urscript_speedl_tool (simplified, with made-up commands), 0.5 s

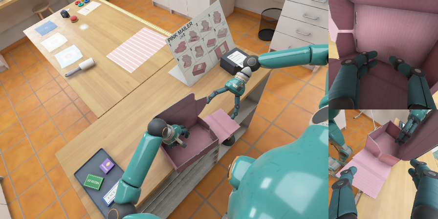R 129 762 487, -62 54 -57, -78 -46 42, 120, tips 0 -70 146, 12 68 147, -12 67 147. L -64 799 367, 27 93 24, -70 36 -62, 26, tips 0 22 146, 12 -21 146, -12 -21 147. Base. Camera 1697, -15 82 55, 98 18 0

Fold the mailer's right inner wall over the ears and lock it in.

right: speedl(in_tool([-0.009, -0.040, -0.045, 0.04, -0.15, -0.66]), a=5)
right: rq_move(77)
right: set_thumb([0.000, 0.024, 0.001])
right: set_index([0.000, -0.036, 0.001])
right: set_middle([0.000, -0.033, 0.000])
left: speedl(in_tool([0.000, 0.021, 0.057, 0.00, 0.00, 0.00]), a=5)
left: rq_move(201)
left: set_thumb([0.000, 0.000, 0.000])
left: set_index([0.000, 0.000, 0.000])
left: set_middle([0.000, 0.000, 0.000])
set_base([0.000, 0.000, 0.000])
